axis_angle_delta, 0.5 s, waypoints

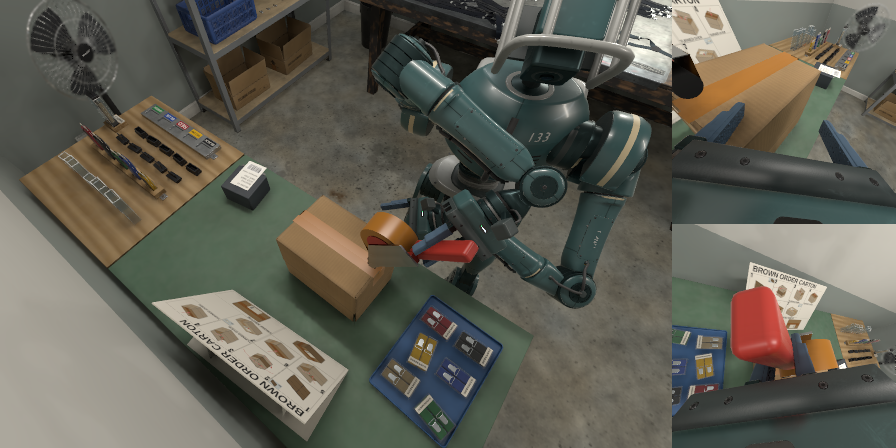R 491 -54 1293, 60 -55 -58, -9 -76 64, 22. L 341 -181 1084, 32 -86 -40, -94 -32 -5, 105. Base. Camera 791 -52 1830, -45 -27 -85, -48 88 -3

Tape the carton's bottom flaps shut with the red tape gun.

right position: 0.3 -12.8 1.1; rotation: -0.54 0.80 0.26 16.4; gripper: 0.2
left position: 0.2 0.6 2.7; rotation: 0.31 0.95 -0.07 4.0
base: 0.0 0.0 0.0
